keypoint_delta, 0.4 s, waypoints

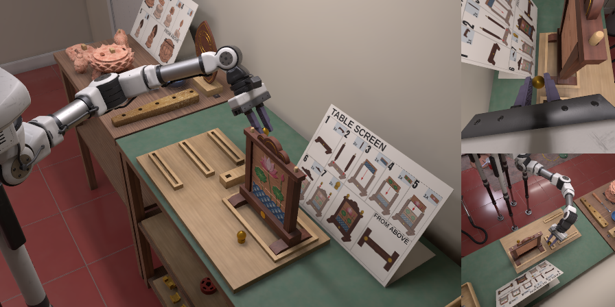R 95 820 1106, 45 77 -46, -71 0 -70, 24. Base. Camera 1043, 0 63 77, 100 0 0

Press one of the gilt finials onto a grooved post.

R483415462497501505536501534 B500500500
